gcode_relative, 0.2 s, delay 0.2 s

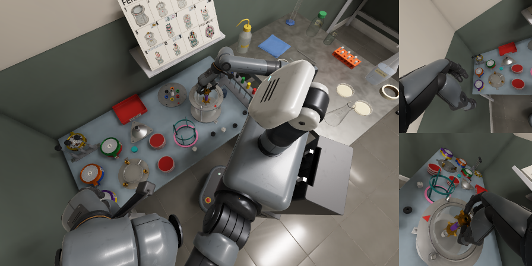R 386 -351 192, -4 4 -100, 74 67 0, 17, tips 17 22 108, 26 68 109, 6 44 71, -13 40 64. L 332 298 606, 0 0 -100, -100 0 0, 59, tips 17 -9 124, 27 -84 125, 6 -85 125, -16 -86 121. Base. Camera 140 222 1043, 19 -35 -92, -90 -43 -2

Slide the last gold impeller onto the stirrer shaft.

T1 G91 G1 X-0.1 Y-0.4 Z-4.8 A0.3 B0.5 C0.0 S13.4
T2 G91 G1 X0.0 Y0.0 Z0.0 A0.0 B0.0 C0.0 S59.8
